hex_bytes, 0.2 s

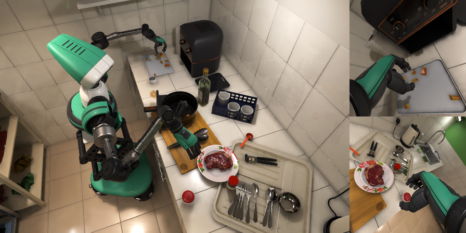R 36 860 514, -1 100 0, 82 0 -58, 54, tips 15 12 124, 21 81 126, 4 81 126, -12 82 122, -27 84 109. L -146 975 1451, -7 100 1, -85 -5 -52, 40, tips 15 -20 124, 24 -74 126, 7 -74 125, -10 -40 66, -22 -39 60. Base. Camera 1123, -3 77 63, 100 4 0

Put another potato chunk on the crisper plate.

8008008008008008006F78008008008008008008008008008008008008008008005DA71882D83183580996F800800800800800800800800800800800800800800800800800800
